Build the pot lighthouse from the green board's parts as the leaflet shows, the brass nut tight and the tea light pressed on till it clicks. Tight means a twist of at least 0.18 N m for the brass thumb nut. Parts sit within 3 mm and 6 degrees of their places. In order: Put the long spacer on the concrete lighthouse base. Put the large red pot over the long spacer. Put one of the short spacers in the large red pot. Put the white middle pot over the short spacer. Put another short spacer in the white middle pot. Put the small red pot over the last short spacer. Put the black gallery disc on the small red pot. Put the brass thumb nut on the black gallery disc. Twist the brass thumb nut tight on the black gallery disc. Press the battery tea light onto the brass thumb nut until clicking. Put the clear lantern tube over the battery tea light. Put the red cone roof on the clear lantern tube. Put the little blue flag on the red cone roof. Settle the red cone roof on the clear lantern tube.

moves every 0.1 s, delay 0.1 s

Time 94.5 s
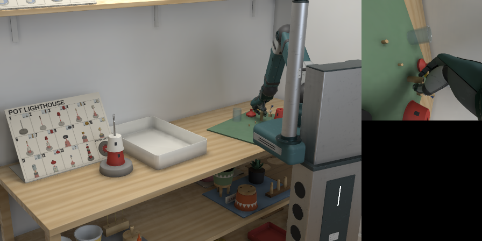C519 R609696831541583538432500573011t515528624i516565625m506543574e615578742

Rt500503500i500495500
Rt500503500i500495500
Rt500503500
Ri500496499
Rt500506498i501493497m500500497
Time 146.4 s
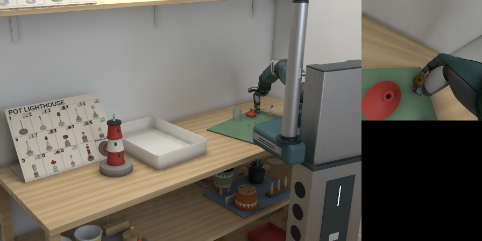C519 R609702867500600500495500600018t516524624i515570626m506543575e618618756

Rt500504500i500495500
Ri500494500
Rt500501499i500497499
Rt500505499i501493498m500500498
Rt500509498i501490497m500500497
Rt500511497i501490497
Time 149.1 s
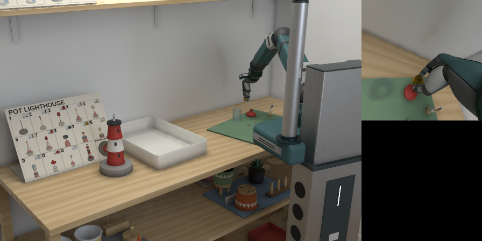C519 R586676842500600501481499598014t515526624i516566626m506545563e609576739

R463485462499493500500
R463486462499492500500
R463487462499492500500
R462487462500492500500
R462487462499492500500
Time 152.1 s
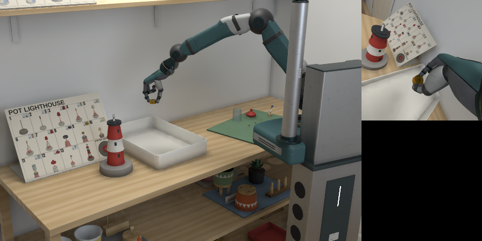C519 R467642717500600500405500530014t516526624i515566625m506545563e572557686

R464491460500492500500
R463491459500493501500
R464491459500493501500
R464493460500493501500
R465496461500493501500
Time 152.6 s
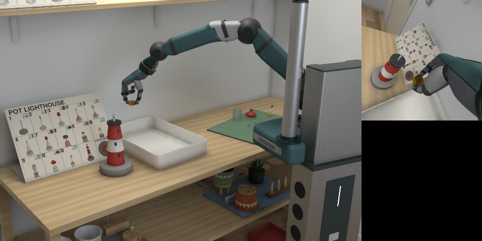C519 R447638696500600500401500516014t516526624i515566625m506545563e560568680

R470500466500495500500
R476503472500496500500t500510498
R485506483500497501500
R494509492
R499506497
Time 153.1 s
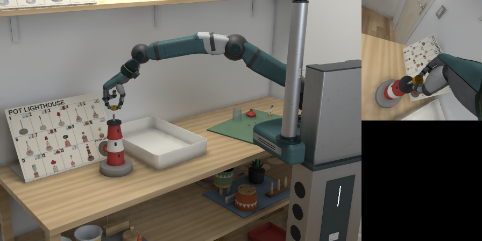C519 R434639682500600500400500508014t516526624i515566625m506545563e551579677

hold
hold
hold
hold
R501501500
R501502500501499500500
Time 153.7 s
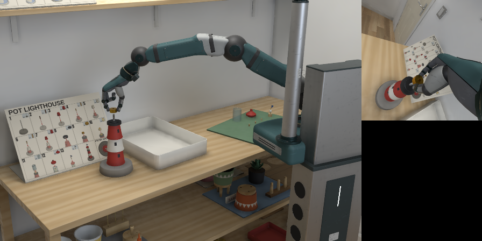C519 R434641682500600500400500508014t516526624i515566625m506545563e551579676

R500503500501498499500
R500503500
R500504500501499500500
R501503500
R501504500
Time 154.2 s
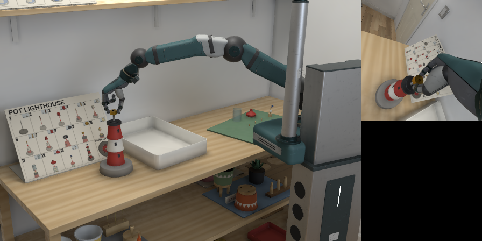C519 R434643682501600502400500505014t516526624i515566625m506545563e550580676

R500504500
R500505501
R501505501
R501505500
R500504500
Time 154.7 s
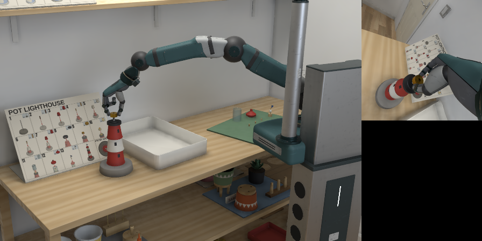C519 R434645682500600502400500505014t516526624i515566625m506545563e550580676

R500505500
R500505500
R501505500
R501504500
R500502500
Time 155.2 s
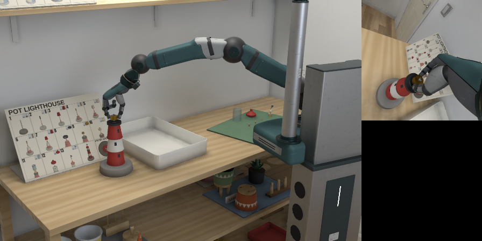C519 R434648682500600502400500505014t516526624i515566625m506545563e550581676

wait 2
Rt501505499i501495499m500500501
Rt500496500i500504500m500500502
Rt498495500i502505500m500500503
Rt492497500i507503500m500500503
Rt486502500i513498500
Rt484507500i516493500m500500502
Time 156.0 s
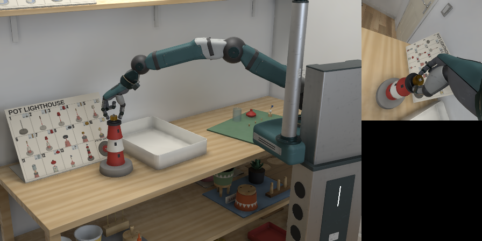C519 R434649682501600502400500505020t509522624i522570626m506545566e550581676

Rt488509500i511492500
Rt497510500i503491499m500500502
Rt505512499i495489498
Rt510512499i493488497
Rt510507500i494492498
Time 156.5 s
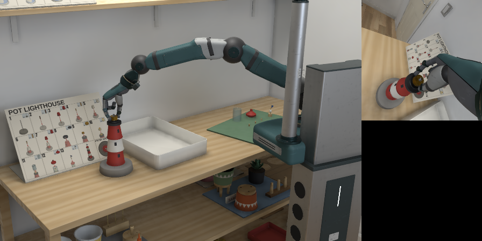C519 R434649682501600502400500505003t500533624i530559625m506545568e550581676

Rt510506500m500500501
Rt511506499i494493497
Rt511506498i493493497
Rt512507497i492493496
Rt513508497i492492496
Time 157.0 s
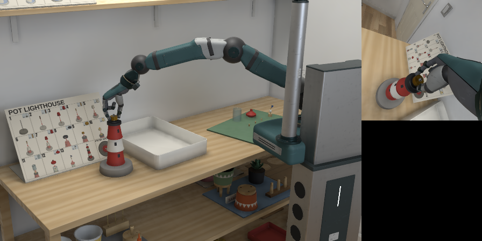C519 R434648682500600502400500505009t505529624i525563626m506545569e550581676

Rt513510497i493491497
Rt512511497i494490497
Rt510512497
Rt505499500i497501500
Rt503496500i499504500
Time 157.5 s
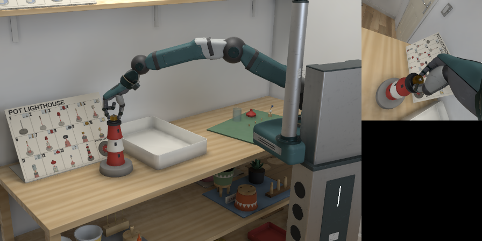C519 R434649682500600502400500505014t516526625i515566625m506545569e550581677

Rt502496500i500505500
Rt496497500i504503500
Rt488500500i511500500
Rt482505500i516495500
Rt483508500i515492500
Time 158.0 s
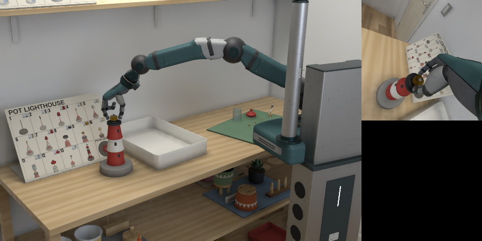C519 R434648682500600502400500505019t507523625i525569626m506545569e550581676

Rt492510499i507491499
Rt503512499i499489498
Rt509513498i493488497
Rt511508500
Rt510506500
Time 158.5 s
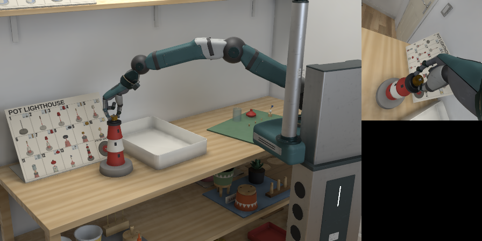C519 R434648682500600502400500505004t501533624i530559625m506545569e550581676

Rt510506499i494493497
Rt511507498i493493497
Rt512507498i492493497
Rt513508498i493492497
Rt513509497i493492497
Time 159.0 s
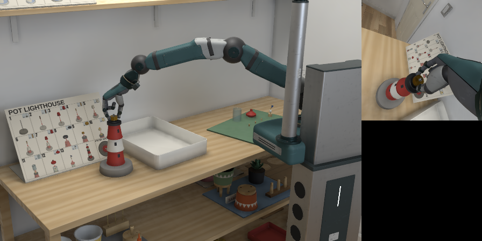C519 R434648682500600502400500505010t505529624i524563626m506545569e550581676

Rt513511497i494490497
hold
Rt506500500i496501500
Rt504497500i498503500
Rt503495500i499505500
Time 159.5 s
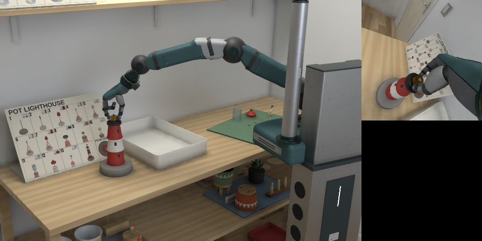C519 R434648682500600502400500505016t516525625i515567626m506545569e550581676

Rt498496499i501504499
Rt490499499i508502499
Rt484504500i515497500
Rt483508500i517493500
Rt489509500i511491500
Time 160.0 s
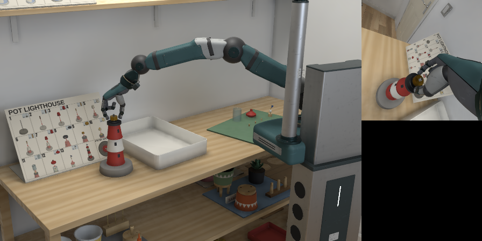C519 R434648682500600502400500505016t503525625i529568626m506545569e550581676

Rt498511500i502490499
Rt506512499i494488498
Rt509512499i492488497
Rt510507500i494492498
Rt510506499i495493497
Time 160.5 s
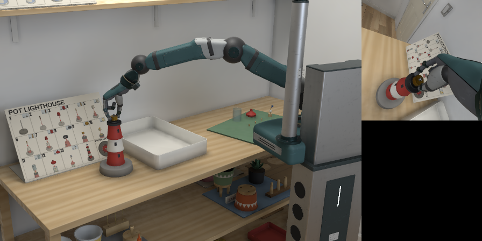C519 R434648682500600502400500505004t500533624i529559625m506545569e550581676

Rt511506499i494493497
Rt512507498i493493497
Rt512507498i492493497
Rt513509497i493492497
Rt513510497i494491497
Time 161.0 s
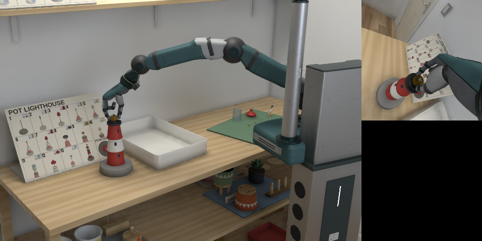C519 R434648682500600502400500505012t508528625i522564626m506545569e550581676

Rt511511497i495490497
Rt510512497
Rt505499500i497502500
Rt503496500i499505500
Rt500495499
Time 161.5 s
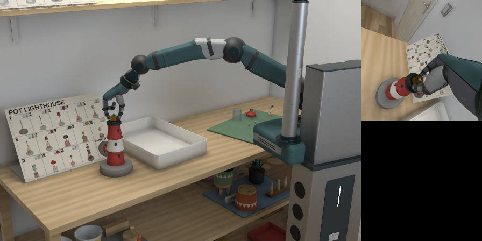C519 R434648682500600502400500505016t517525625i515567626m506545569e550581676

Rt494497499i505503499
Rt486501500i512499500
Rt482506500i517494500
Rt485509500i513492500
Rt494510500i505491499
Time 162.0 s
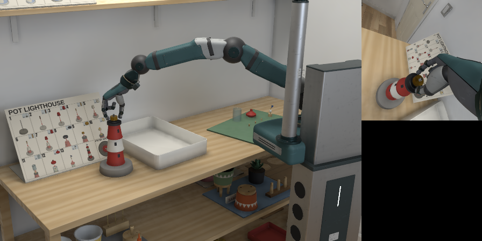C519 R434648682500600502400500505014t500526625i531565626m506545569e550581676

Rt504512499i497489498
Rt509513499i493488497
Rt510508500i494491498
R500500500t510506500i495493498
Rt511506499i495493497
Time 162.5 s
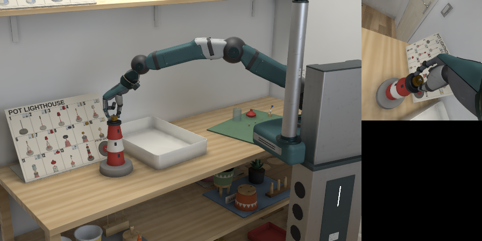C519 R434648682500600502400500505005t501532625i529560626m506545569e550581676

Rt512507498i494493497
Rt512507497i492493496
Rt513508497i492493497
Rt513509497i492492497
Rt512511497i494490497
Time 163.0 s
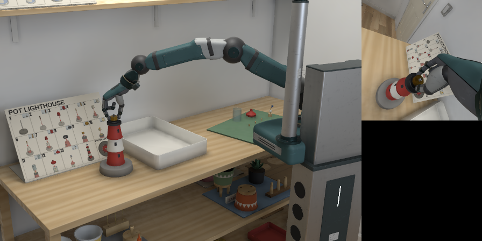C519 R434649682500600502400500505012t510527624i520564625m506545569e550581676

Rt510512497
Rt505500500i497502500
Rt503497500i498504500
Rt502495500i499505500
Rt497496500i502504500
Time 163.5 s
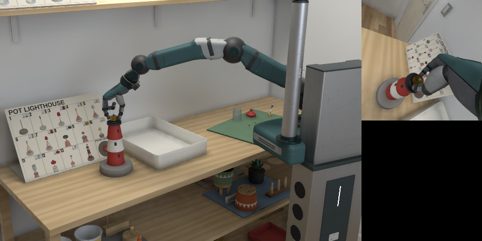C519 R434649682500600502400500505018t517524625i515568626m506545569e550581676

Rt490499500i510501500
Rt483505500i516496500
Rt483508500i516492500
Rt490509499i509491499
Rt500511499i500490498
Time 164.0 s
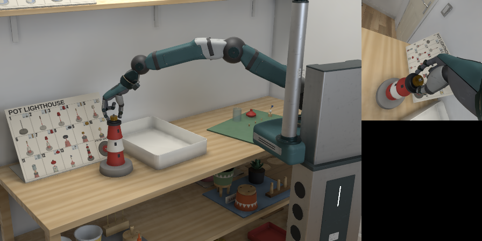C519 R434649682500600502400500505011t498528625i533564626m506545569e550581676

Rt508513499i494488497
Rt509512499i493488497
Rt510507500i495492498
Rt510506499i494493498
Rt511506498i493494497
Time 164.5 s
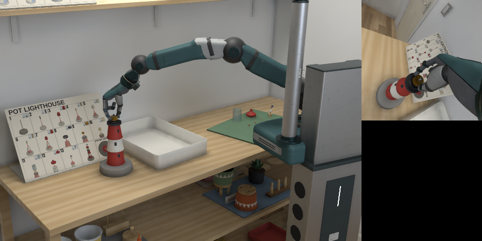C519 R434648682500600502400500505004t501533625i530559625m506545569e550581676

Rt512507498i492494497
Rt513508498i492493497
Rt513509497i492492497
Rt513510497i494491497
Ri496490497
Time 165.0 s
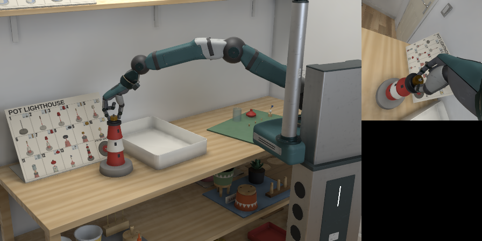C519 R434649682500600502400500505013t510527625i519565626m506545569e550581676

Rt508513497
R501500500t504498500i498503500
Rt502495500i498506500
Rt500495500i500505500
Rt492497500i506502500
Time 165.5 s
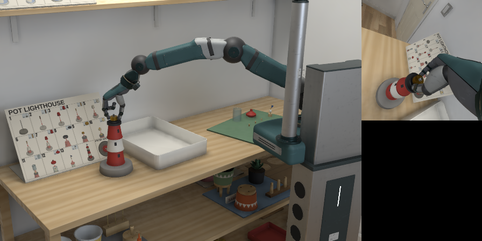C519 R434649682500600502400500505018t517524625i515569626m506545569e550581677

Rt485502500i514498500
Rt482507500i517493500
Rt487509500i512492500
Rt497510499i504490499
Rt506512499i496489498
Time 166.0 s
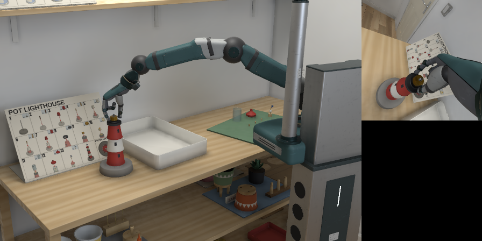C519 R434649682501600502400500505009t498530625i533562626m506545569e550581676

Rt510513499i493488497
Rt510507500i494492498
Rt510506499
Rt511506499i494493497
Rt511507498i493493496
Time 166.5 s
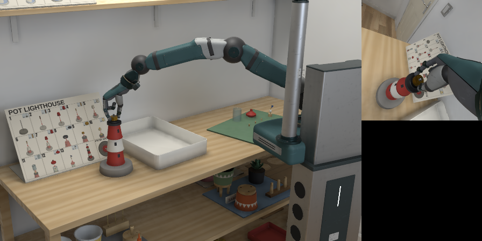C519 R434649682500600502400500505006t503531625i529560626m506545569e550581677

Rt512507497i492493496
Rt513508497i492492496
Rt512510497i492491497
Rt511511497i494490497
Rt509512497
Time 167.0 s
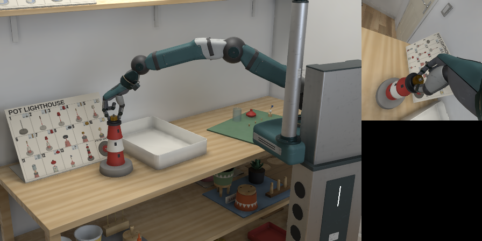C519 R434649682500600502400500505013t513527625i517565625m506545569e550581676

Rt504499500i497501500
Rt503495500i499504500
Rt501495500i499505500
Rt496496500i504503500
Rt487500500i511500500
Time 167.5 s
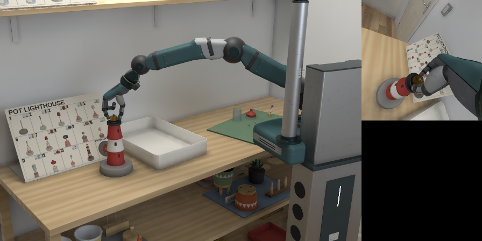C519 R434649682500600502400500505020t517522625i515570625m506545569e550581676

Rt482505500i516495500
Rt483509500i515492500
Rt492510499i507491499
Rt502512499i499489498
Rt509513498i493488497
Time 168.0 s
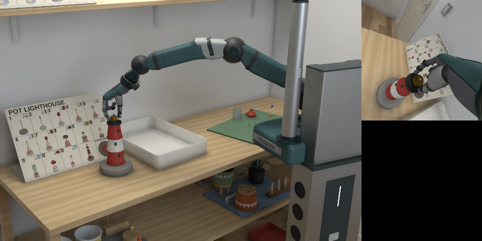C519 R434649682500600502400500505005t499532624i532560625m506545569e550581676

Rt511508500
Rt510506500
Rt511506499i495493497
Rt511506498i493493497
Rt512507498i492493497
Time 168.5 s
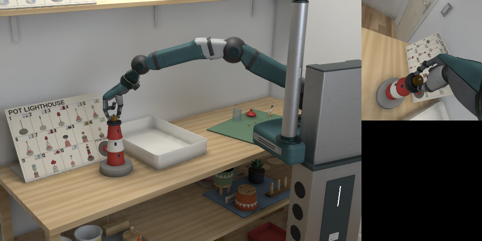C519 R434649682500600502400500505006t503531624i528561625m506545569e550581677

Rt513507498i492492497
Rt513509497i493491497
Rt512510497i493490497
Rt510512497
Rt505499500i496501500
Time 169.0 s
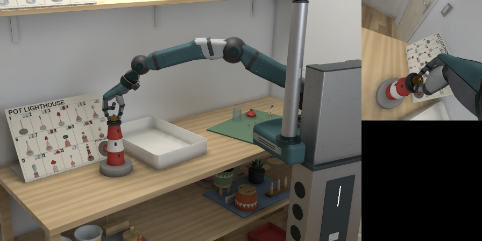C519 R434649682500600502400500505013t514527625i516565626m506545569e550581677

Rt504497500i499503500
Rt502495500i499505500
Rt499496499i502504499
Rt490499500i508502500
Rt484504500i515497500
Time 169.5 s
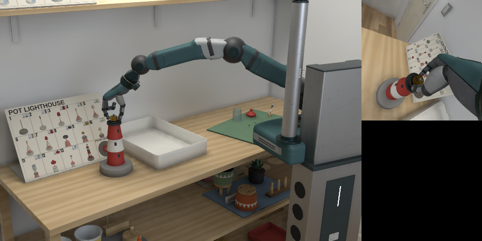C519 R434649682500600502400500505021t515522624i517570625m506545569e550581676

R500500500t482508500i516493500
Rt489509500i511491500
Rt498510500i502490499
Rt507512499i495488498
Rt510512499i493488497
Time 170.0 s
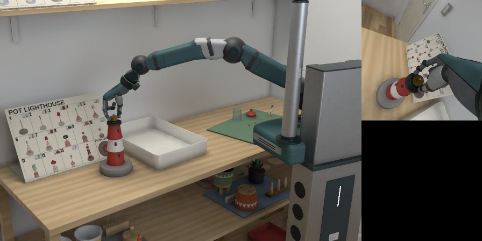C519 R434649682501600502400500505004t500533625i531559625m506545569e550581676

Rt510507499i494492497
Rt510506499i494493497
Rt511506499i494493497
Rt512507498i493493497
Rt512508498i492493497
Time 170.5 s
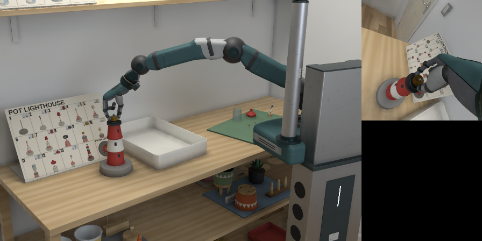C519 R434649682500600502400500505008t504530625i527561626m506545569e550581676

Rt513509497i492492496
Rt513510497i493491497
Ri495490497
Rt509512496
Rt504498500i498502500
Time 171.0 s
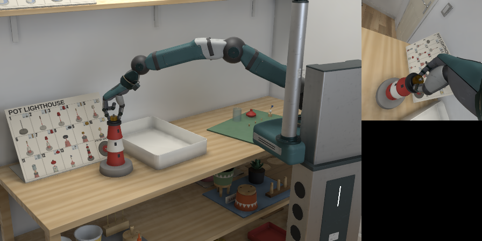C519 R434649682500600502400500505013t515527625i516566626m506545569e550581677

Rt503495500i499505500
Rt500495500
Rt494497500i505503500
Rt486501500i512499500
Rt482506500i517494500
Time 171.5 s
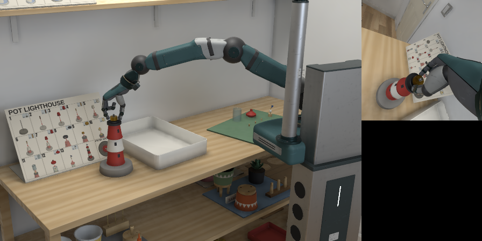C519 R434649682500600502400500505020t512522625i520570626m506545569e550581676

Rt486509500i514492500
Rt494510499i505491499
Rt504512499i497489498
Rt509513499i493487497
Rt510508500i494491498
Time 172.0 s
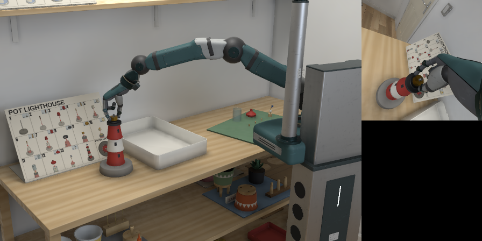C519 R434649682500600502400500505004t500533624i531559625m506545569e550581676

Rt510507500
Rt511506499i494493497
Rt511507498i493493496
Rt512507497i492493496
Rt513508497i492492496
